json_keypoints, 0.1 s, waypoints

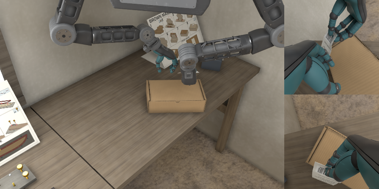R 132 -147 188, 89 3 -46, -45 -17 -88, 0, tips 16 39 124, 22 49 125, 5 49 125, -12 47 122. L 161 -28 172, 1 1 -100, -22 98 0, 42, tips 15 -19 124, 21 -75 125, 4 -75 125, -12 -76 122. Base. Camera -967 -103 966, 75 13 -65, 17 -98 1
{"right": {"points": [25.1, -150.6, 242.5, 136.2, -145.6, 196.4, 127.3, -149.0, 178.8], "thumb": [15.9, 38.5, 124.1], "index": [21.9, 48.9, 125.2], "middle": [5.1, 49.4, 124.7], "ring": [-12.5, 46.7, 121.8]}, "left": {"points": [160.1, -28.3, 292.1, 154.0, 2.5, 172.2, 167.7, -57.6, 171.9], "thumb": [14.9, -18.6, 123.9], "index": [20.9, -75.3, 125.1], "middle": [3.6, -75.4, 124.8], "ring": [-12.3, -75.7, 121.8]}, "base": [0.0, 0.0, 0.000]}

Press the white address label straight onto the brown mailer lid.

{"right": {"points": [9.3, -118.5, 243.4, 120.4, -114.9, 197.3, 111.4, -118.2, 179.7], "thumb": [16.9, 52.0, 119.5], "index": [19.6, 38.3, 120.3], "middle": [5.0, 43.6, 121.6], "ring": [-12.5, 46.6, 121.8]}, "left": {"points": [159.3, -28.5, 291.9, 153.2, 2.0, 172.0, 166.8, -57.9, 171.8], "thumb": [15.0, -18.3, 123.9], "index": [20.9, -75.4, 125.0], "middle": [3.5, -75.5, 124.8], "ring": [-12.4, -75.5, 121.8]}, "base": [-0.7, -0.4, 0.000]}
